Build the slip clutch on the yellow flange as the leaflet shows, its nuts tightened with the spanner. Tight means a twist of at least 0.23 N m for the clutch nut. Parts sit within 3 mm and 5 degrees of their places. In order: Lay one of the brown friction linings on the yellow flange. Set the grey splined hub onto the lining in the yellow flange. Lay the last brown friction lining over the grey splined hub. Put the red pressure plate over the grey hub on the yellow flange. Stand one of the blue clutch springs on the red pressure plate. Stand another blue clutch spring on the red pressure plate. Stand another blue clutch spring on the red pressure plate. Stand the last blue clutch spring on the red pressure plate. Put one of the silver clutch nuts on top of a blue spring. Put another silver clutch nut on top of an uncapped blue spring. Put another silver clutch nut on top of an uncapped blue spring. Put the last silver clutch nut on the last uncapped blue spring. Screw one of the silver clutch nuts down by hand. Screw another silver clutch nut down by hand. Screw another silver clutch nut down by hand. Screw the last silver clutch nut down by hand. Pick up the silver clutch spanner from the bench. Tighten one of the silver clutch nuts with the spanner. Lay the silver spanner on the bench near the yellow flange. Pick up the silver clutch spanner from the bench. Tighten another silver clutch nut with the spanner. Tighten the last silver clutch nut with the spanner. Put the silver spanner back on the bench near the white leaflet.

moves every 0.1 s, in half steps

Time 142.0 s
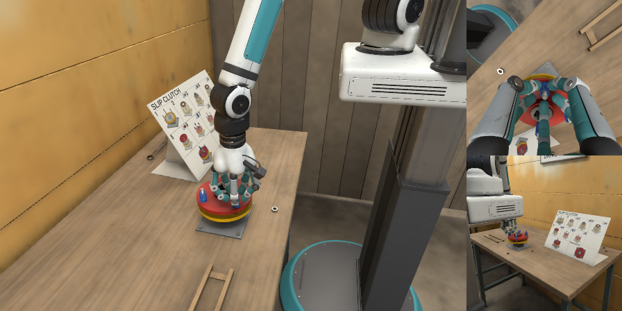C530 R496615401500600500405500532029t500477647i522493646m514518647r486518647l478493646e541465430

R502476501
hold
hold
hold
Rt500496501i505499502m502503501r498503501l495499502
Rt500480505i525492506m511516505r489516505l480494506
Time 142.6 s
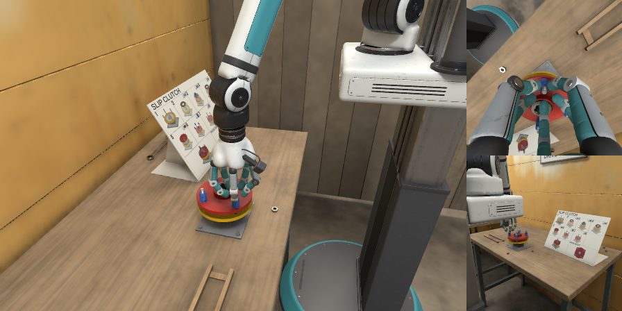C530 R496612401500600500405500532030t500477647i522493647m514519647r486519647l478493647e543464431

Rt500458506i560481501m525535506r475535506l443481502
Rt500445501i576475488m531543501r471541502l424475489
Rt500452495i568478477m530541495r470541495l429477477
hold
Rt500487496l481494487
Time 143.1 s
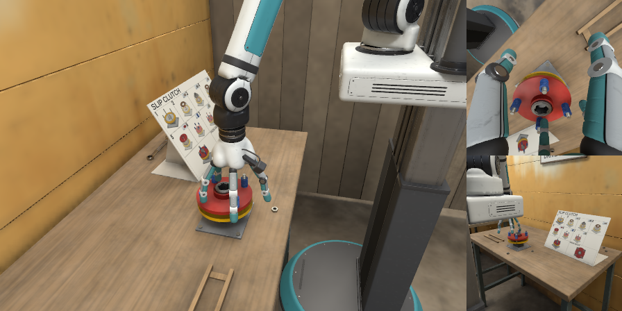C530 R496612401500600500405500532152t500414648i605466635m549568649r451567649l395466636e543464431

Rl492497494
Ri503499498
Ri502499499
R507496504500498500500t500506500m498498500r501498500
R519488510500496500500t500510500m496495500r504495500
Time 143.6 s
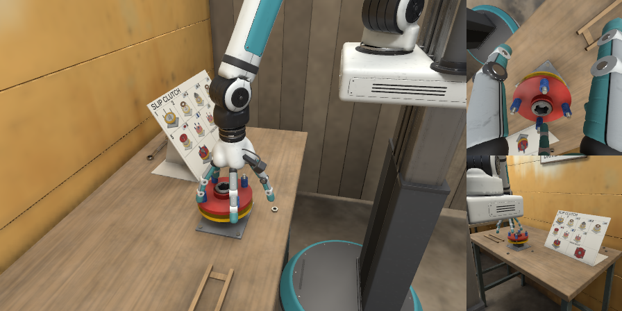C530 R496612401500600500405500532158t500411647i613463629m552572647r447572647l389464631e543463431

R538482518500492500500t500511500m495492500r505493500
R556478526500486500500t500509500m494491500r506492500
R571482534500480500500t500507499m494491499r506492499
R585496541500476500500t500506499m494491499r506492499
R587518545500472500500t500505500m494491500r506492500
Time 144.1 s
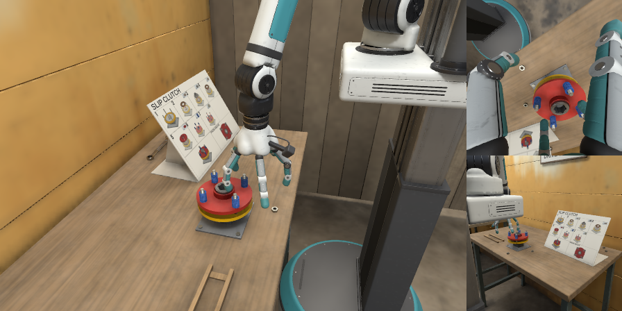C530 R512609409500600500402500517131t500426647i612463630m543559646r456560647l389464631e550455434

R576550544500470500500t500505500m494491500r506492500
R556572539498472499500t500506500m493491500r507491500
R530580532499480497500t500507500m493491500r507491500
R511572526500488500500t500508500m493491500r507491500
R499556518500492500500t500508500m493490500r507491500
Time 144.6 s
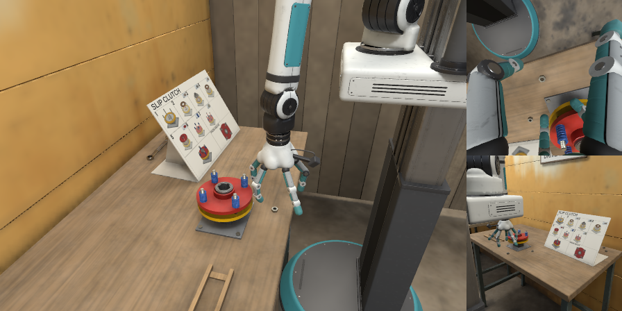C530 R524627419500600500400500496104t500435647i612463630m534546646r466548647l389464631e542464431

R498538512t500508500m493490500r507490500
R499518506t500508500m493491498r507490499
Rt500508500m493491494r507490495
Rt500509500m493491491r507490491
Rt500510500m493491488r506491489
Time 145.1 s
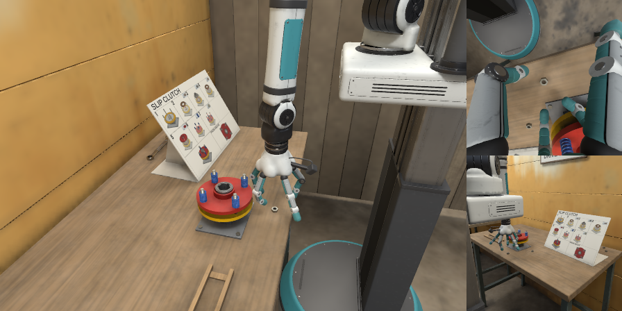C530 R523632420500600500400500494072t500448647i612463630m523532641r476533642l389464631e539469430

Rt500511496m494492491r506492490
R502502501t500512492m494492495r506492494
R502508501t500511490m494491498r506491497
R504510502t500510489m497496499r504494499
R504508502t500510493m497496500r503496500
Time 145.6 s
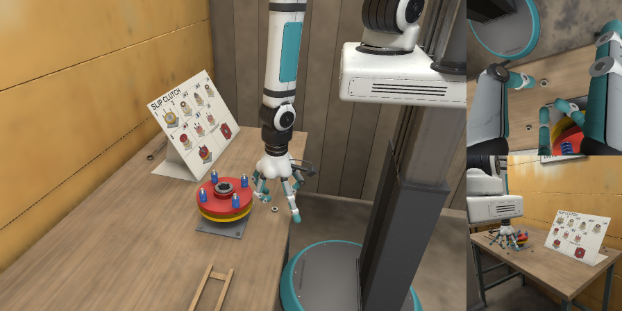C530 R523634420501600500400501494040t500465636i612463630m514520632r485520633l389464631e538470429

R502508501499498502500t500510496m498498500r502497500
R502508501t500508499
R502510501500500500500t500506500
R502510501t500495501
R504508502t500499498i499500500m498497498r502497498l499500499
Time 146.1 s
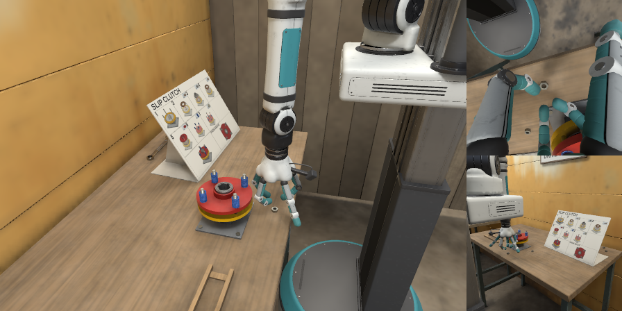C530 R523637420500600500400500494029t500476633i612463630m513518632r487518633l389464631e536473428

R504508502t500503500i501500499m500499500r501500500l498500498
R504510502t500505498i501500499m499499499r501499499
R502510501t500507497i500500499m498497498r502497498l501500500
R502508501t500509495i497501503m496494496r504494496l503501503
R502508501t500501501i504499496m501501501r499501501l496499496
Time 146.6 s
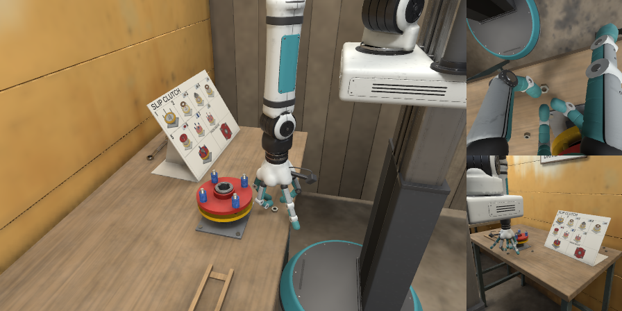C530 R524639420500600500400500494020t500481629i608465634m510514630r490514630l393465634e535476428

R502508501i504499496l494498494
R504510502i505498495l495498495
R504510502
R504508502t500499501m501501501
R502508501
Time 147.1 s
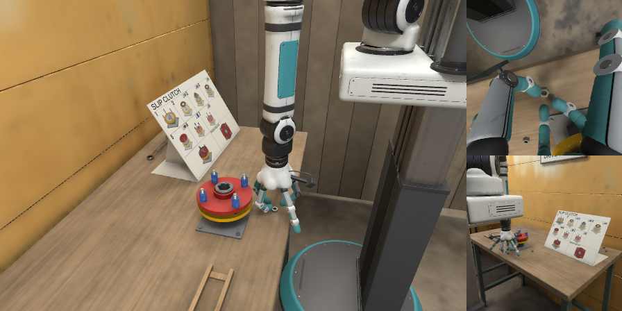C530 R524642420500600500400500493026t500479632i612463629m512517632r488517632l388463629e534478427

R502510501
R504510502
R502508501
R502508501
R501508503
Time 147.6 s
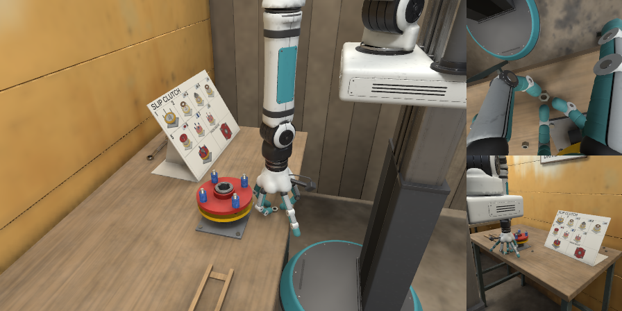C530 R524645420500600500400500494026t500479633i613463629m513517633r488517632l388463629e533481426

R503510504
R504508502
hold
R502500501
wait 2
Rt500502500m499499500r501499500
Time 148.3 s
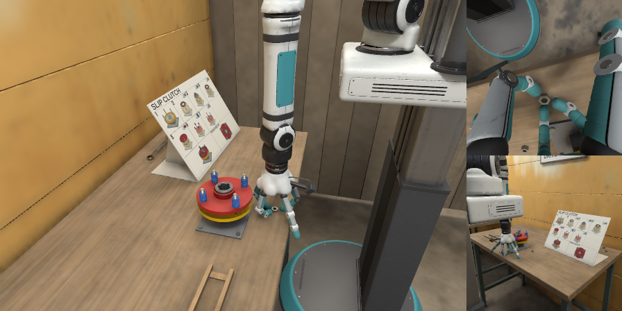C530 R524647420500600500400500494026t500479632i613463629m512517632r488517632l388463629e532483426

Rt500505500m497496500r503496500
hold
Rt500505500m497496500r503496500
Rt500504500m497496500r503496500
Rt500500501r503496500
Rt500501499i499501501m499499499r501499499l501500501
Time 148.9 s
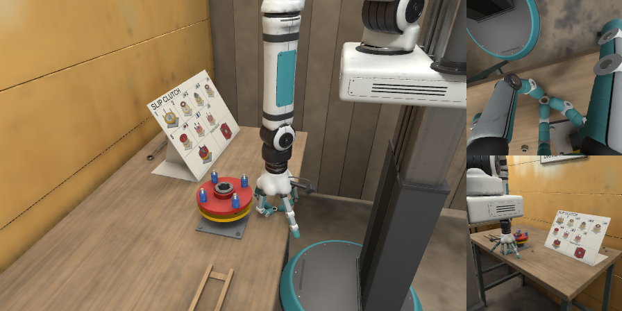C530 R523647420500600500400500494015t500484633i613463629m509512633r491512633l387463629e532483426

Rt500502498i495502505m499499498r501499498l505502504
Ri494502505l506502505
R504498502i494502505l506502505
R504494502i494502505l505502504
R502490501i494502505l505502504
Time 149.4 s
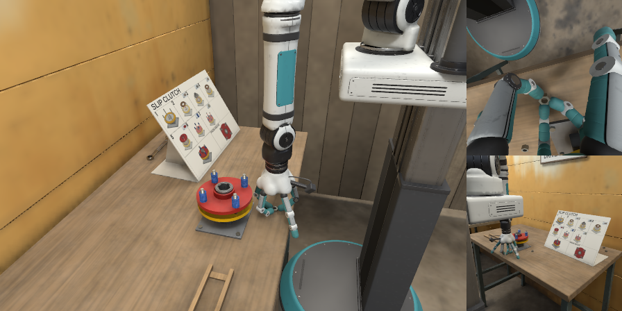C530 R524646420500600500400500493015t500484632i605466636m509513632r491513632l394466635e532482426

R502486501i494502504l506502504
R502480501i497501502l505502504
R504472502
R502462505500494500500i497501502l504501503
R501454512500484500500
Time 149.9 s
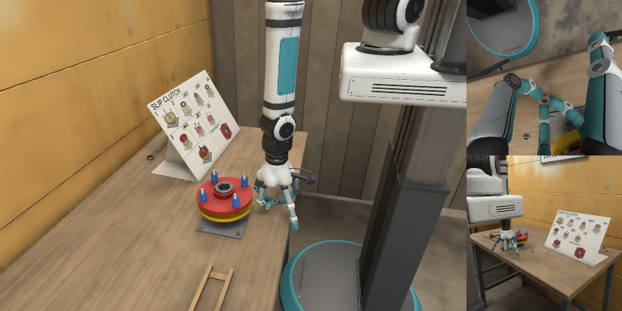C530 R523639421500600500401500490015t500484632i600468639m509513632r491513632l401468640e535477428

R498442524500472500500
R495432538500460500500
R489422553500448500500
R483418561500440500500
R472420560500436500500
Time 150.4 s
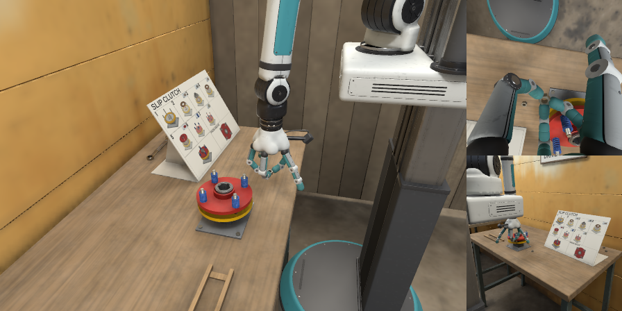C530 R520619433500600500415500447015t500484632i598468641m509513632r491513632l402468640e541459441

R459426546500434500500
R443442508500434500500
R434464471502438501500
R443490446503448499500
R459506441503458499500
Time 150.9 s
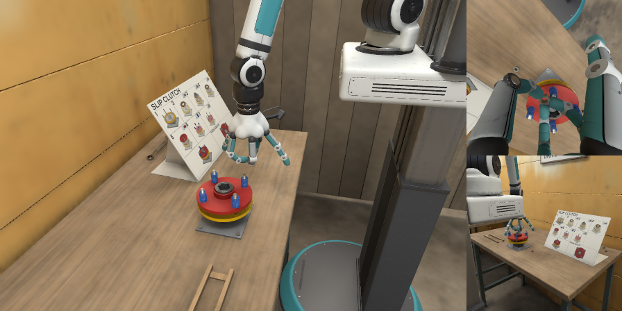C530 R505610429501600500456501410015t500484632i598468641m509513632r491513632l402468640e545454446

R476512453500470500500
R489512467499482502500
R495508484499492502500
hold
hold
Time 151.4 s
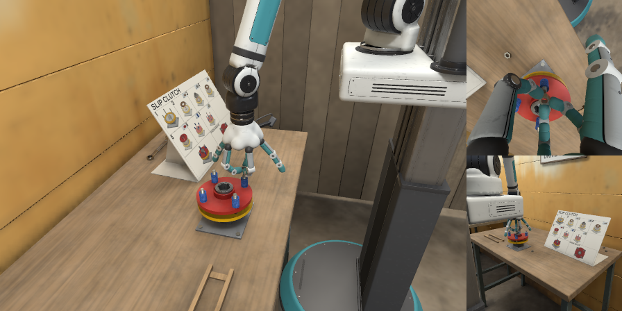C530 R502612422500600501467501406015t500484632i598468641m509513632r491513632l402468640e543458441

R504500502
R504508502
R504516502
R504516502
R504512502
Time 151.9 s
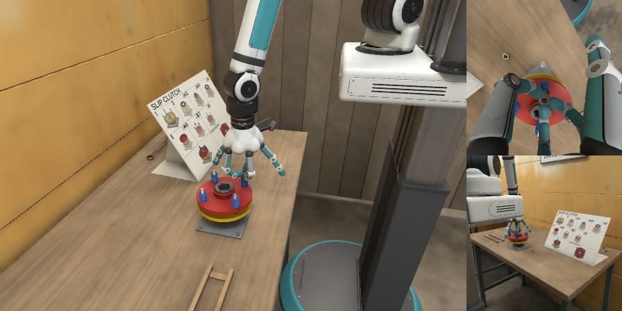C530 R502615423500600500467500406015t500484632i598468641m509513632r491513632l402468640e541460441

R504510502
R504508502500506500500
R502504501500538500500
R502500501499572502500
R504498502499588502500
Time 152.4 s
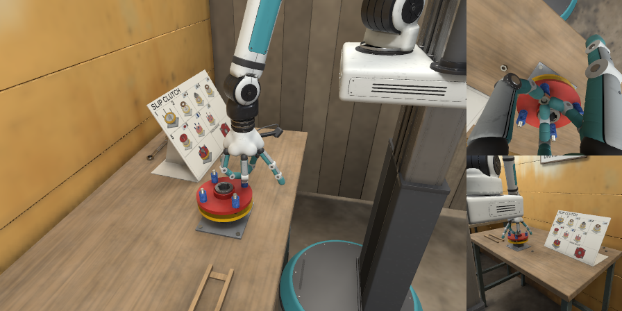C530 R502617423500600500435500424015t500485632i598468641m509512632r492513632l402468640e540461440

R504498502500592500500
R503498504500594500500r499497499
R503498504500594500500
R504498502500592500500
R504498502500592500500
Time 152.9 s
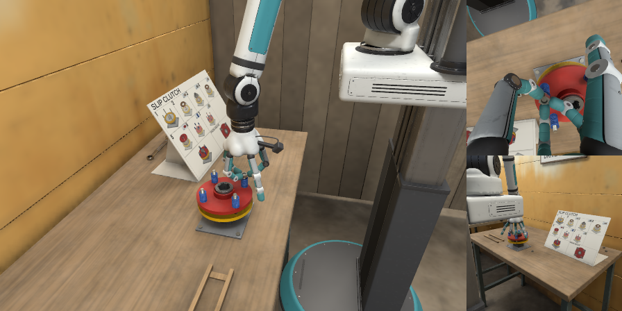C530 R502617423500600500400500501015t500485632i598468641m509512632r491513632l402468640e540461440

R504498502499592502500
R504498502499586502500
R504498502500554500500
hold
hold
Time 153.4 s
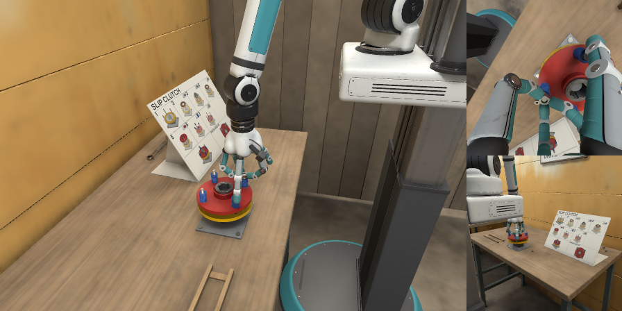C530 R502617423500600500413500549015t500485632i598468641m510512632r491513632l402468640e540461440

hold
Rt500501499m499500500r500498499
Rt500500499m500499500r501500500
Rt500499500m500501500r500501500
Rt500499500m501501500r499501500
Rt500499500
Rt500498500m501502500r498501500
Rt500496500m502504500r497503500
Rr498503500
Rt500497500i506498496l495498496
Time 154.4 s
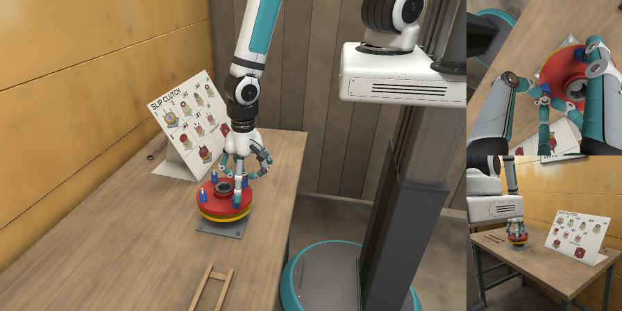C530 R502617423500600500413500549024t500480632i598468641m512516632r488516632l402468640e540461440

Ri510497493l490497493
Ri511496491l489496492
Ri509497492l491497493
Ri506498494l494498495
Ri504499496
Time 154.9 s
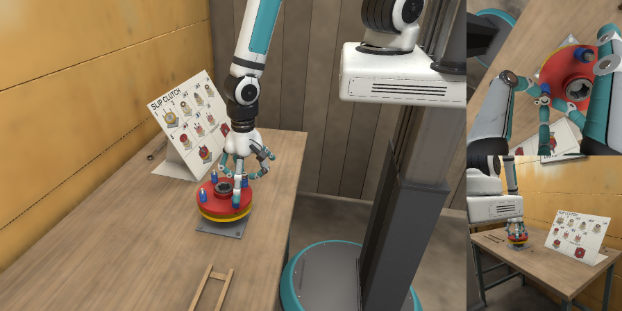C530 R502617423500600500413500549026t500479632i610464631m513517632r488517632l390464632e540461440

hold
R502490501i501500500l499500499
R502474501
R511466513500492500500i501500500
R525466534500476500500l498500498
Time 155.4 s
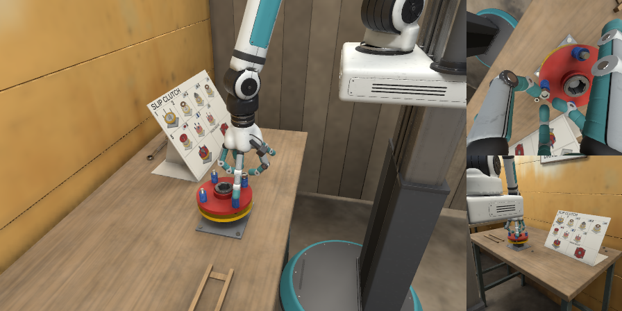C530 R503613424500600500412500547026t500479632i613464629m513517632r488517632l389464631e542458442

R526484557500458500500
R522516578500444500500l497499497
R505544583500436500500
R485560578500430500500
R471562566500434500500
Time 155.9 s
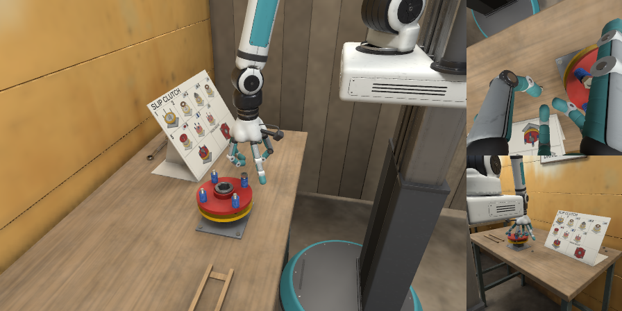C530 R505619442500600500400500496026t500479632i613464629m513517632r488517632l388464630e537460451

R464556553500444500500
R467546537502456501500
R474538522502470501500
R484524512500482500500
R494508506
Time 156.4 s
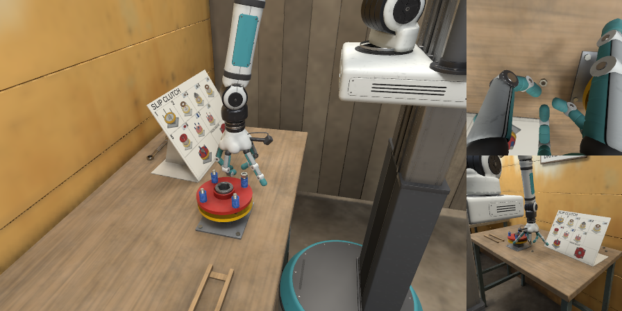C530 R496632451501600500408501460026t500479632i613464629m513517632r488517632l388464630e527472456

hold
R502498501501500503500
hold
hold
hold
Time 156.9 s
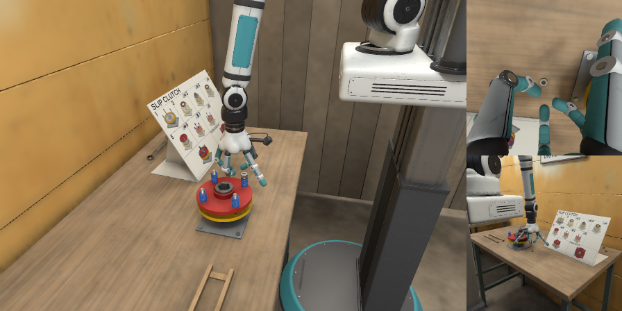C530 R496632451500600500409500460026t500479632i613464629m513517632r488517632l388464630e527472456

R504506502500494500500
R504514502500488500500
R501516503500482500500
R499514502500476500500
R502514501500470500500
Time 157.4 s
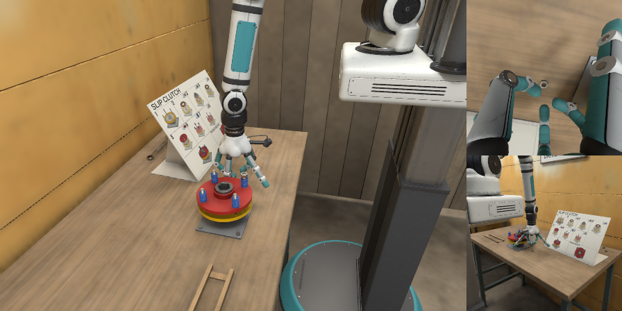C530 R496635452500600500415500448026t500479632i613464629m513517632r488517632l388464630e525475456

R504514502499468502500
R504514502499470502500
R504514502500470500500
R501514503500468500500
R501516503500470500500
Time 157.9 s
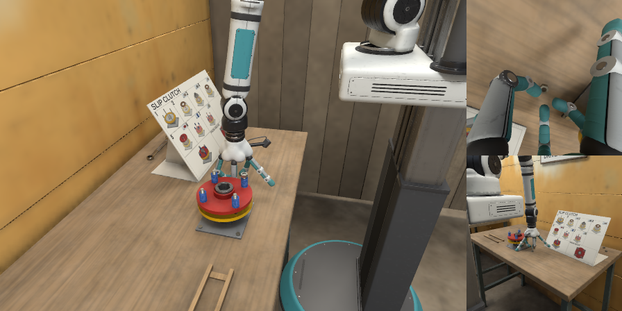C530 R496640452500600500434500425026t500479632i613464629m513517632r488517632l388464630e523479456

R502524501500476500500
R502530501500484500500
R502526501
R504520502500498500500
R504510502
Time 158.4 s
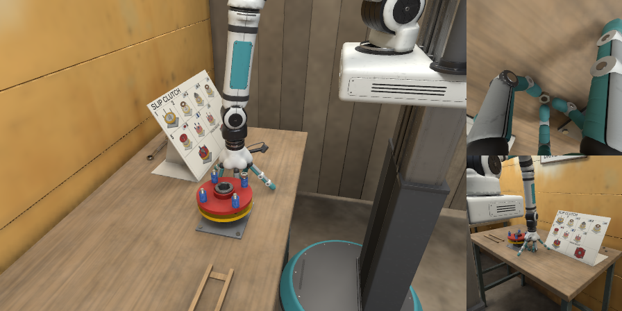C530 R496647452500600500444501417026t500479632i613464629m513517632r488517632l388464630e520485456

hold
Rt500499501m500501501
Rr499501501
Rt500501501m499500501r500499501l499500499
Rt500504501m497497501r502497501
hold
Rt500505500m497496500r503496500
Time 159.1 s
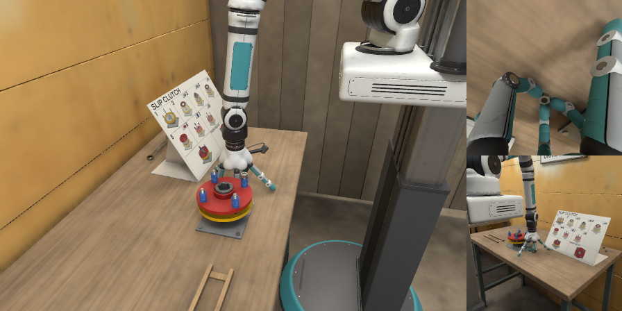C530 R496647452500600500445500417019t500483633i613464629m510515633r489515633l389464631e520485456

Rt500505500m497496500r503496500
Rt500505500m497496500r503496500
Rt500500499m500499500r500499500
Rt500502498i498500502m499498498r501498498l500499500
Ri495501504l503501502
